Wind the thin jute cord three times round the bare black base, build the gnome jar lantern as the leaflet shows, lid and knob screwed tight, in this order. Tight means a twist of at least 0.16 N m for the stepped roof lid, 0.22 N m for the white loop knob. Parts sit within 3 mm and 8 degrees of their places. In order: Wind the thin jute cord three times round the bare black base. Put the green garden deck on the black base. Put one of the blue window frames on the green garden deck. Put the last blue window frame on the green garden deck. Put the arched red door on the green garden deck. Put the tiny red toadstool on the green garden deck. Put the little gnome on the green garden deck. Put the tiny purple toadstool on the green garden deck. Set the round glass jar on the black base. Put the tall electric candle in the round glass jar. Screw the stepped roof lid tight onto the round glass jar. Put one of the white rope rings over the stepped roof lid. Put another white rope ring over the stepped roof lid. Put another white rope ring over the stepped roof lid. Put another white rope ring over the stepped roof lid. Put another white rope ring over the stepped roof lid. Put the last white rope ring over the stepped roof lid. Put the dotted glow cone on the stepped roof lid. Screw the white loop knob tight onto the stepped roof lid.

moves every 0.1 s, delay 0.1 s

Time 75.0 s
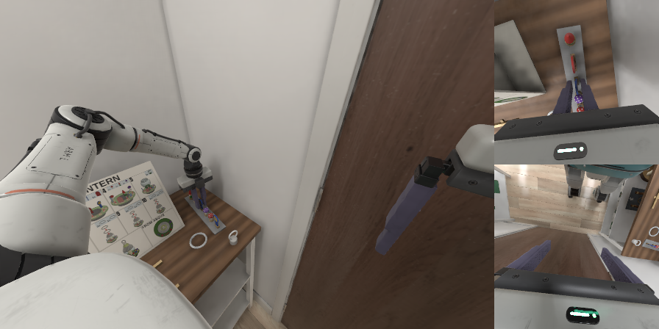C532 R561555272500600500424500565128e589482202 L448638384500600500574500567021e415529330 E540532

hold
hold
hold
hold
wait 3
L500490500e499495499
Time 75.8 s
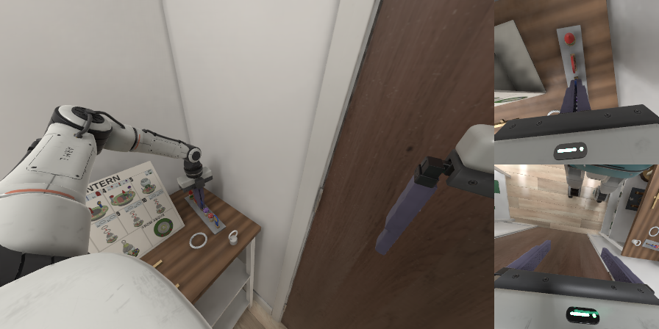C532 R561555272500600500424500565128e589482202 L448638384500600500574500567003e415530330 E540532

L500479500e495491496
L500469500
L499463499
L498460495499499501500
L495461489499497501500
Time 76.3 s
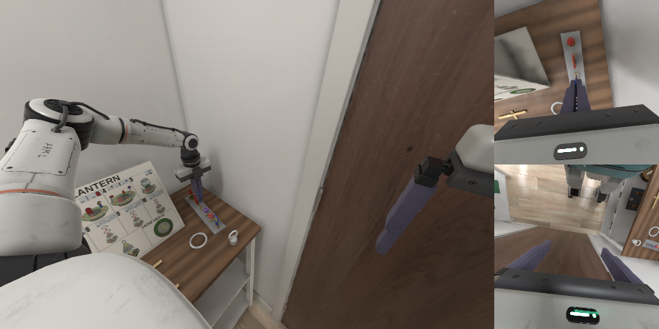C532 R561555272500600500424500565128e589482202 L448623384501600500574499567003e410526327 E540532

L490468478499494501500e466520478
L487474468499491500500e458555474
L484480462499490500500e466578470
L480487455499488501500e479576468
L477493452499487502500e485556466
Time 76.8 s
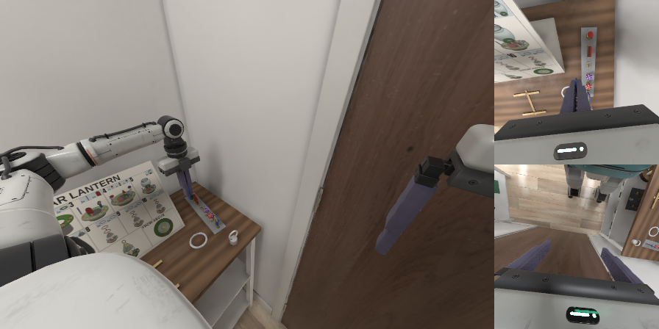C532 R561555272500600500424500565128e589482202 L442608369501600501564498577003e393547314 E540532

L479496458499489502500e487529470
L484498470498492501500e489510478
L492500485
hold
hold
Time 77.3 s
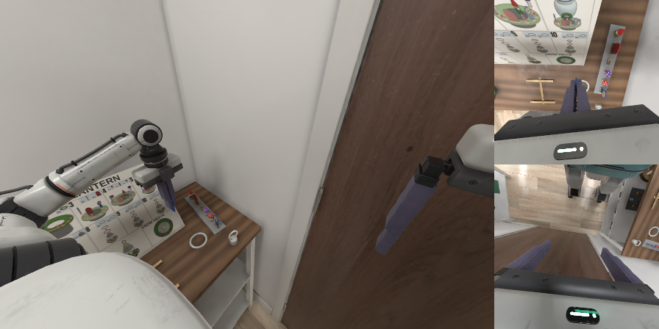C532 R561555272500600500424500565128e589482202 L434606353500600500552500585003e387564300 E540532

hold
hold
B497500500
B493500500
B488500500
B483500500
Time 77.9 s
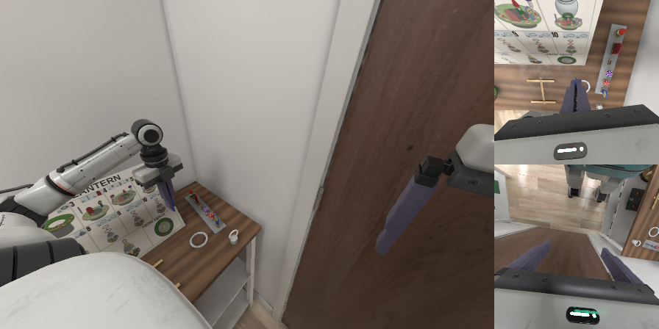C532 R561555272500600500424500565128e589481202 L434606353500600500552501585003e386563300 E540532

B478500500
B474500500
B469500501
B465500501
B462500500
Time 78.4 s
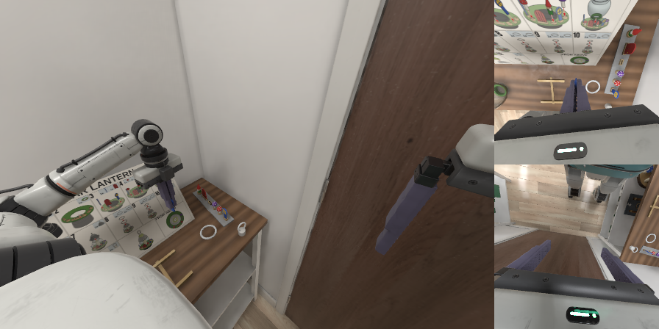C532 R561555272500600500424500565128e589481202 L434606353500600500552500585003e386563300 E540532

B458500500
B454500501
B450500501
B447500500
B443500500
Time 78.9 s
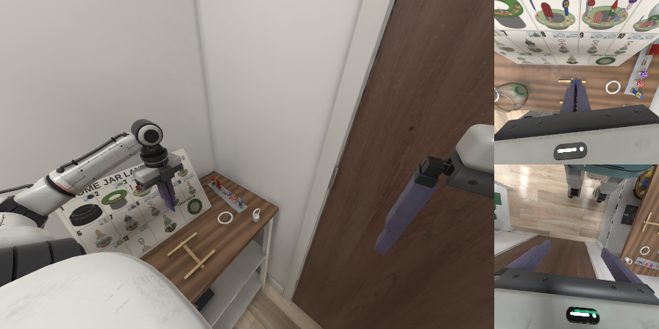C532 R561555272500600500424500565128e589482202 L434606353500600500552500585003e387563300 E540532

B440500501
B438500501
B436500501
B433500501
L500500499 B431500501
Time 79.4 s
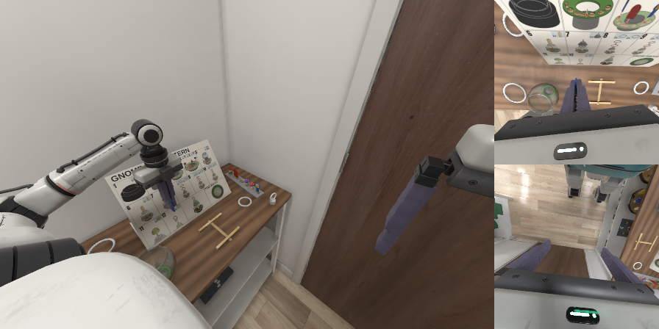C532 R561555272500600500424500565128e589482202 L434606353500600500552500585003e387563300 E540532

B430500500
B428500500
B427500501
B426500501
B426500501
